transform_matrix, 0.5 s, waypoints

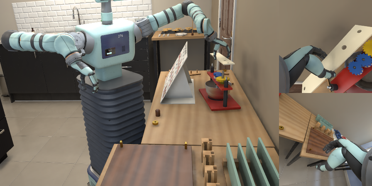R 450 -368 252, 0 0 -100, 98 20 0, 46, tips 12 10 105, 20 68 106, 5 69 105. L 501 420 224, 0 1 -100, -63 -78 -1, 50, tips 13 -7 105, 20 -70 105, 6 -70 106. Base. Camera 1360 -799 605, -75 56 -36, 62 78 -7
right matrix: -0.197 0.980 0.000 0.450 0.980 0.197 0.001 -0.368 0.001 0.000 -1.000 0.252; gripper: 0.046; thumb: 0.012 0.010 0.105; index: 0.020 0.068 0.106; middle: 0.005 0.069 0.105
left matrix: 0.778 -0.629 0.002 0.501 -0.629 -0.778 0.007 0.420 -0.003 -0.006 -1.000 0.224; gripper: 0.050; thumb: 0.013 -0.007 0.105; index: 0.020 -0.070 0.105; middle: 0.006 -0.070 0.106
base: 0.000 0.000 0.000

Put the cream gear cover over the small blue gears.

right index: 0.020 0.069 0.106; middle: 0.005 0.068 0.105
left matrix: 0.795 -0.606 0.005 0.534 -0.606 -0.795 0.004 0.356 0.002 -0.006 -1.000 0.215; gripper: 0.035; thumb: 0.013 -0.016 0.105; index: 0.020 -0.067 0.105; middle: 0.006 -0.065 0.105
